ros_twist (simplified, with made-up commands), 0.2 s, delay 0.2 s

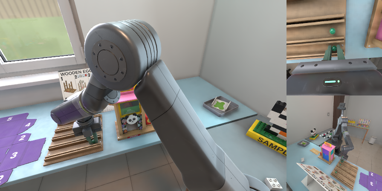R 486 371 790, 0 0 -100, -1 -100 0, 17. Base. Camera 21 242 1303, 81 -22 -54, -29 -96 -3

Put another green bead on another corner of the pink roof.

twist: {linear: {x: 0.005, y: -0.096, z: 0.221}, angular: {x: 0.00, y: 0.00, z: 0.00}}
gripper: {position: 0.000}
cmd_vel: {linear: {x: 0.000, y: 0.000}, angular: {z: 0.00}}
